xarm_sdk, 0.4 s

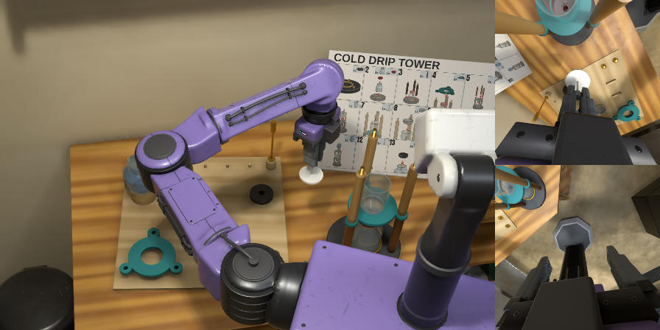R 342 -109 409, 0 0 -100, 0 -100 0, 94. L 512 236 263, 0 -1 -100, -92 39 -1, 11. Base. Camera -529 100 1377, 65 17 -74, 28 -96 2
right.set_servo_cartesian([341.8, -108.6, 408.7, 180.0, 0.0, -0.1])
right.set_gripper_position(850)
left.set_servo_cartesian([512.3, 236.3, 262.5, -179.6, -0.2, -112.9])
left.set_gripper_position(96)
base.move(0.0, 0.0, 0.0)

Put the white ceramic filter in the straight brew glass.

right.set_servo_cartesian([341.8, -108.9, 408.7, 180.0, -0.1, -0.1])
left.set_servo_cartesian([511.8, 139.8, 325.9, -179.6, -0.1, -113.6])
left.set_gripper_position(65)
